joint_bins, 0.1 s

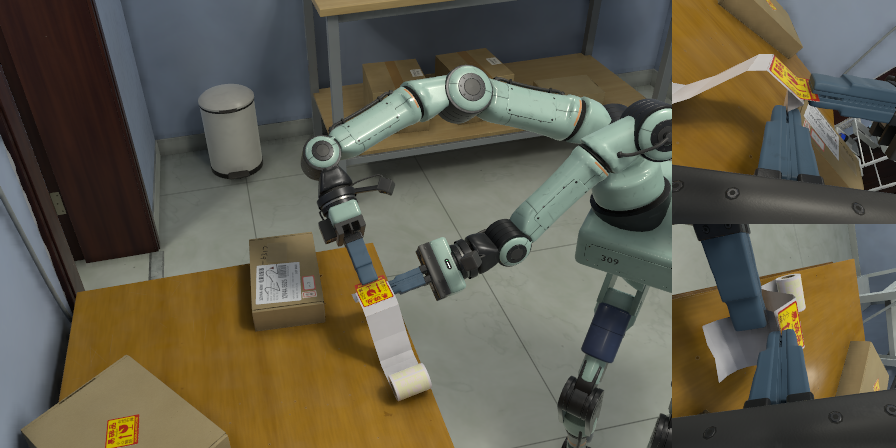R joints 56 44 43 51 11 76 7, 468 -416 129, 42 67 -62, 50 40 77, 0. L joints -69 78 -36 71 -161 31 41, 446 -390 94, 76 -63 -18, -41 -68 61, 0. Torso joints 276. Camera 1183 48 875, -65 -47 -60, -55 83 -6

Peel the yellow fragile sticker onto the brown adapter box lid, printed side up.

128 128 128 128 128 128 128 0 128 127 130 129 130 128 130 0 128
